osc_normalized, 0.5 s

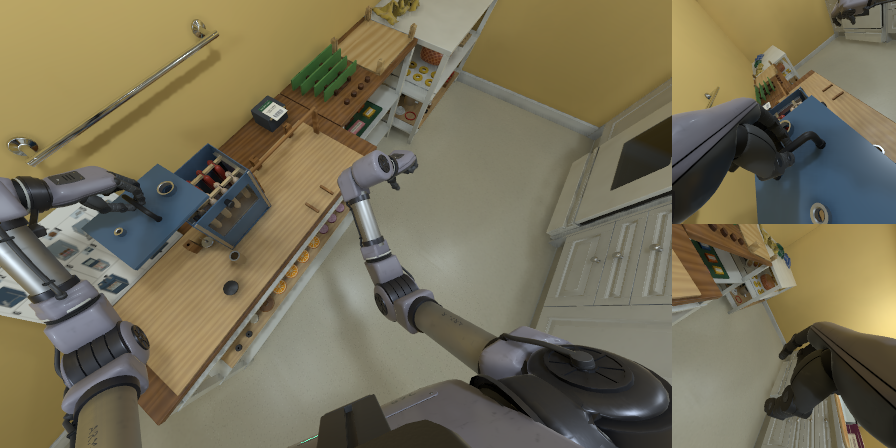R 520 -349 226, -23 -42 -88, 72 -68 14, 40, tips 15 9 124, 24 84 126, 5 44 74, -11 40 66, -27 38 59. L 599 358 356, 3 -5 -100, -58 81 -6, 5, tips 16 -38 123, 22 -59 124, 5 -59 124, -12 -43 55, -28 -40 52. Base. Camera 212 -19 838, 34 -12 -93, -33 -94 0

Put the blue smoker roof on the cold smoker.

[0.000, 0.000, 0.000, 0.000, 0.000, 0.000, 0.17, 0.000, 0.000, 0.000, 0.000, 0.000, 0.000, 0.000, 0.000, 0.000, 0.000, 0.000, 0.000, 0.000, 0.000, 0.000, 0.356, -0.516, -0.003, -0.003, 0.006, 0.000, 1.00, 0.000, 0.000, 0.000, 0.000, 0.000, 0.000, 0.000, 0.000, 0.000, 0.000, 0.000, 0.000, 0.000, 0.000, 0.000, 0.000, 0.000, 0.000]
